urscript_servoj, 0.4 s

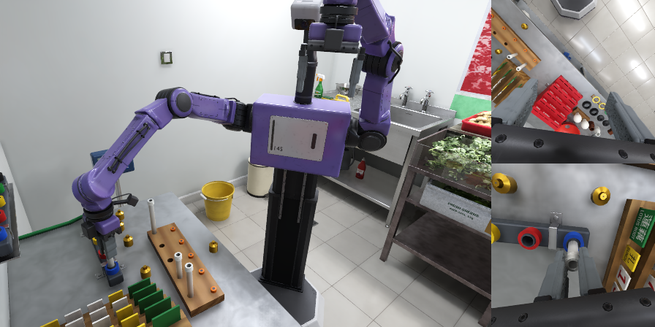R joints 118 25 4 57 2 -70 28, 613 -437 110, 0 0 -100, 34 94 0, 18. L joints 159 -5 30 45 57 -151 90, 460 72 581, 0 0 -100, 0 100 0, 94. Torso joints 812. Base. Camera 1106 76 704, -87 -23 -44, -28 96 4
servoj([2.0547, 0.4349, 0.0718, 1.0009, 0.0321, -1.2245, 0.4841]) # right
rq_move(205) # right
servoj([2.7773, -0.0944, 0.5176, 0.7858, 0.9883, -2.6404, 1.5695]) # left
rq_move(0) # left
set_torso([0.812])
set_base([0.000, 0.000, 0.0000])

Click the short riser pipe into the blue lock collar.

servoj([2.0491, 0.4340, 0.0761, 0.9826, 0.0402, -1.2429, 0.4871]) # right
rq_move(135) # right
servoj([2.7732, -0.0976, 0.5176, 0.7812, 0.9888, -2.6409, 1.5707]) # left
